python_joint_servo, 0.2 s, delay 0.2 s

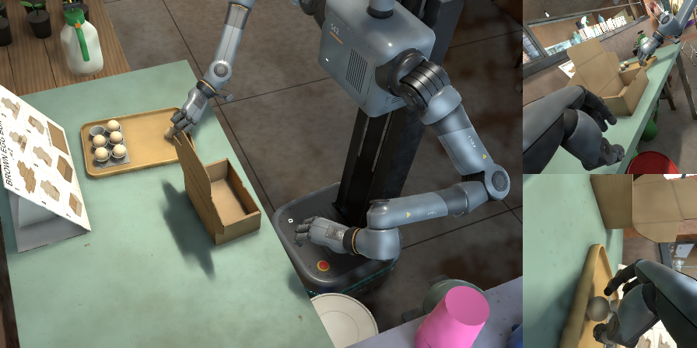R joints 14 80 -59 111 -48 -23 67, 532 -272 823, 67 -31 -68, 53 84 14, 28, tips 17 16 124, 26 77 125, 6 44 75, -13 40 67. L joints -23 49 20 123 102 -68 -44, 408 315 891, 6 -38 -92, -62 71 -33, 31, tips 17 -23 124, 26 -71 125, 6 -70 124, -15 -71 121. Torso joints 644. Base. Camera 962 914 2080, -35 -54 -76, -87 49 4
right.servo_j([0.245, 1.396, -1.028, 1.936, -0.836, -0.400, 1.162])
right.gripper.move(0.028)
right.move_thumb(0.017, 0.016, 0.124)
right.move_index(0.026, 0.077, 0.125)
right.move_middle(0.006, 0.044, 0.075)
right.move_ring(-0.013, 0.040, 0.067)
left.servo_j([-0.409, 0.857, 0.352, 2.143, 1.779, -1.190, -0.765])
left.gripper.move(0.031)
left.move_thumb(0.017, -0.023, 0.124)
left.move_index(0.026, -0.071, 0.125)
left.move_middle(0.006, -0.070, 0.124)
left.move_ring(-0.015, -0.071, 0.121)
torso.move(0.644)
base.move(0.000, 0.000, 0.000)

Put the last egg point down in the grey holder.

right.servo_j([0.232, 1.370, -1.020, 1.909, -0.866, -0.392, 1.174])
right.gripper.move(0.026)
right.move_thumb(0.017, 0.019, 0.124)
right.move_index(0.026, 0.074, 0.125)
right.move_middle(0.006, 0.044, 0.074)
left.move_thumb(0.017, -0.024, 0.123)
